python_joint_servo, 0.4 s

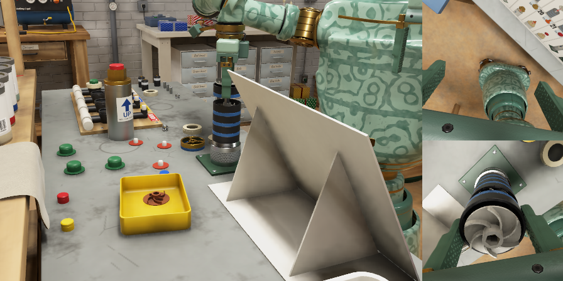R joints 121 46 -97 103 -114 114 -104, 507 -221 196, 0 0 -100, -84 -55 0, 67. L joints 133 39 -97 88 159 -129 96, 526 220 305, 0 0 -100, 0 -100 0, 110. Torso joints 234. Base. Camera 1263 372 430, -71 -61 -36, -65 76 1
right.servo_j([2.108, 0.802, -1.695, 1.800, -1.991, 1.987, -1.815])
right.gripper.move(0.067)
left.servo_j([2.314, 0.681, -1.693, 1.531, 2.781, -2.253, 1.681])
left.gripper.move(0.110)
torso.move(0.234)
base.move(0.000, 0.000, 0.000)

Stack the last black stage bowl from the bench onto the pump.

right.servo_j([2.066, 0.809, -1.698, 1.817, -2.005, 1.946, -1.788])
right.gripper.move(0.086)
